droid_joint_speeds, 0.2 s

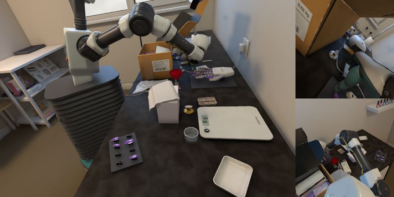R joints -38 133 78 24 50 56, 603 -355 776, 13 8 -99, 38 92 12, 62, tips 15 -5 125, 15 100 126, 6 44 74, -10 40 66, -21 39 60. Torso joints 137. Base. Camera -5 -1057 1195, 31 78 -55, 87 -46 -16

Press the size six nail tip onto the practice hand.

[-0.05, 0.01, -0.09, 0.08, 0.06, -0.03, 0.36, 0.000, 0.000, 0.000, 0.000, 0.000, 0.000, 0.000, 0.000, 0.000, 0.000, 0.000, 0.000, 0.000, 0.000, 0.000, 0.000, 0.000, 0.000, 0.00]
